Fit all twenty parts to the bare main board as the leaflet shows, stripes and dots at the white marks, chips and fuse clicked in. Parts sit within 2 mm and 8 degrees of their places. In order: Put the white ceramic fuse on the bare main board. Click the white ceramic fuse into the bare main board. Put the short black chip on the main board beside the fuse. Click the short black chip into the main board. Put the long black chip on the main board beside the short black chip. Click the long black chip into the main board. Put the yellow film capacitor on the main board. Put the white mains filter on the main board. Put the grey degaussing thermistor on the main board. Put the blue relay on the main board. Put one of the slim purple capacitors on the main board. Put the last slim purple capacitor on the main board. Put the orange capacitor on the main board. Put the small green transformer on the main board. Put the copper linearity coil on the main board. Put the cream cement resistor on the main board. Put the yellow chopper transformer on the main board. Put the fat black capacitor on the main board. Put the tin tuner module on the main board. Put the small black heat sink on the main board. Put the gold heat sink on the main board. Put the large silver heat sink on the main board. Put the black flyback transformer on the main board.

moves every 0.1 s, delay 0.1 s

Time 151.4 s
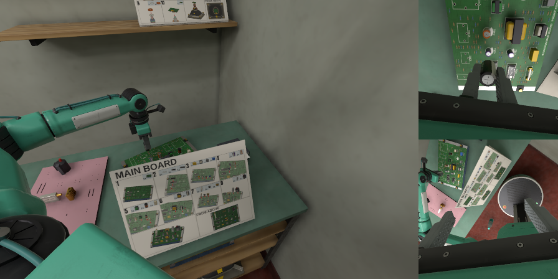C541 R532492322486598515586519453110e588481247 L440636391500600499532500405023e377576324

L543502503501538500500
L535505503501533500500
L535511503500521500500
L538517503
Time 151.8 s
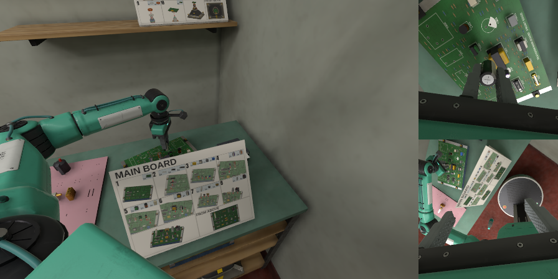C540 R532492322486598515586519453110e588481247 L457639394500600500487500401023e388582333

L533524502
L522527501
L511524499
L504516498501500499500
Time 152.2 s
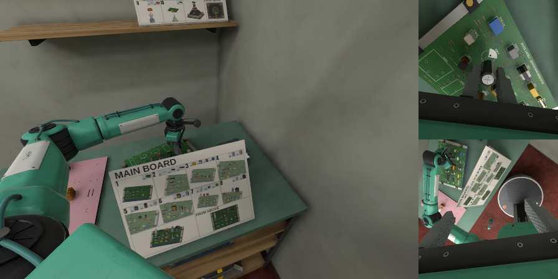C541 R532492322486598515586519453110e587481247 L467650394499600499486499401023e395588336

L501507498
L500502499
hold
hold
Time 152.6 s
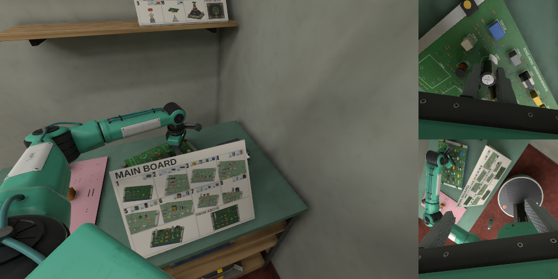C540 R532492322486598515586519453110e588481247 L467652395500600500486500401023e396589336

hold
L500500499
L500501499
L500503499
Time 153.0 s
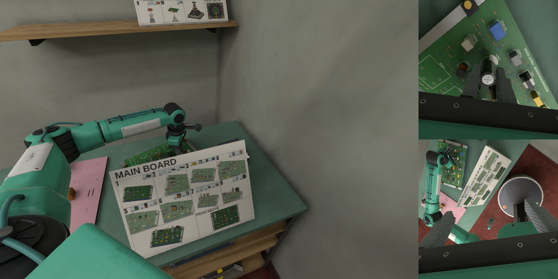C541 R532492322486598515586519453110e588481247 L467653395500600500486500401023e396589336

L501503499
L501504498
L500504498
L500504499
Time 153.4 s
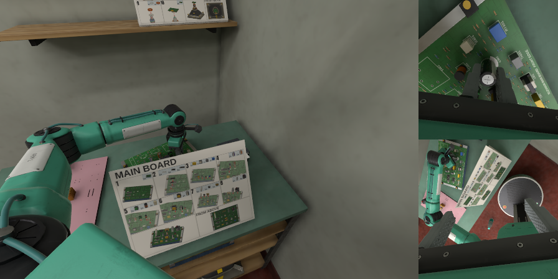C541 R532492322486598515586519453110e588481247 L467655395500600500486500401023e396590336

hold
hold
L500499498500500500511
hold
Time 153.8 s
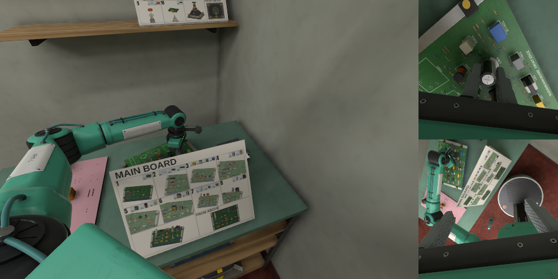C540 R532492322486598515586519453110e588481247 L467656395500600500486500401029e396590336

hold
hold
L500497499
L500489499e502495503
L500480499e500491503
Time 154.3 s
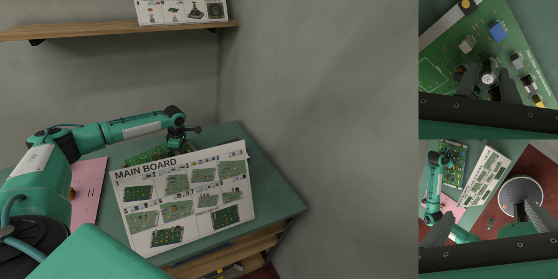C541 R532492322486598515586519453110e588481247 L467654395500600500486500401034e396589336

L496474498
L489475496500500500494
L472482492500498501500
L457492488500495500500
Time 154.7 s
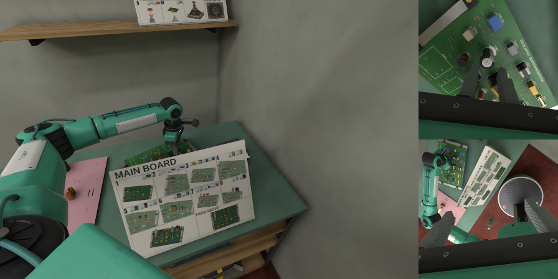C541 R532492322486598515586519453110e587481247 L461645393500600500487500401028e390584334

L444497485500494500500
L438498484500494500500
L436499483500494500500
L436499482500494500500
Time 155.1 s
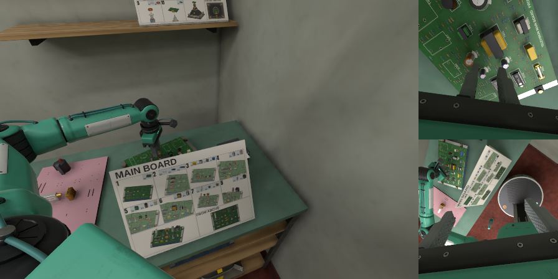C540 R532492322486598515586519453110e588481247 L437645387500600501495501400028e374577320

L437498480499494500500
L436498478499493500500
L437499476500493500500
L438499474500494501500
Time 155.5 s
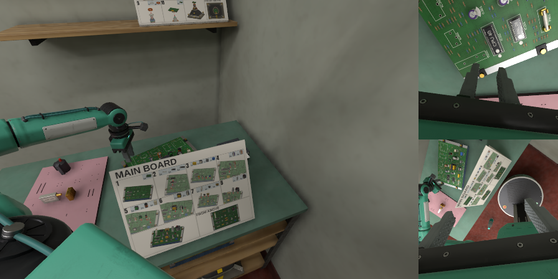C540 R532492322486598515586519453110e588481247 L410645378500600500505500400028e361564304

L440499471500494501500
L441499470500493500500e485472462
L441499467500493500500e488472462
L442498466500494500500e491474464
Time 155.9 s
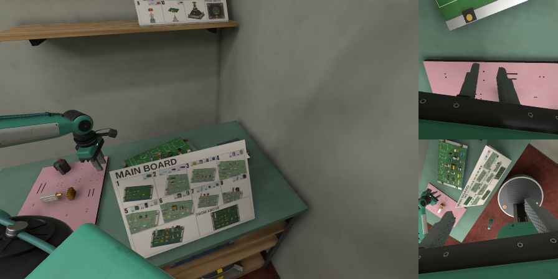C540 R532492322486598515586519453110e588481247 L385645366500600501515501401028e355552288

L443499463499494500500
L445500464500493500500
L448503465500492500500
L453505467500493500500
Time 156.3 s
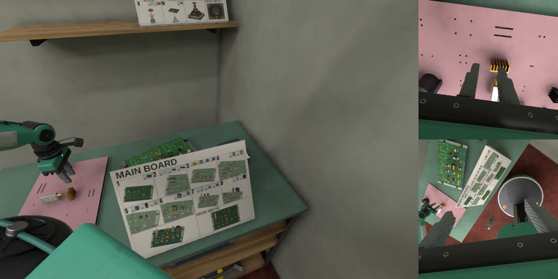C540 R532492322486598515586519453110e589481247 L362646352500600500524500403028e353542274

L461510472500495501500
L470514479500498501500
L482516488
L492514494
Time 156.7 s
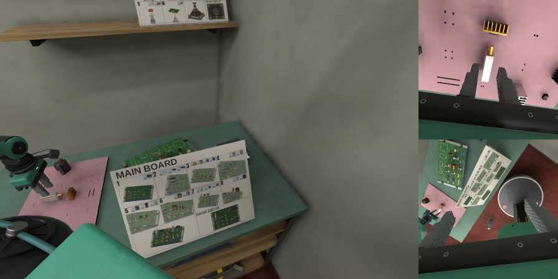C540 R532492323486598515586519453110e589481248 L349653343500600500529500404028e353540270

L499508497
hold
hold
hold
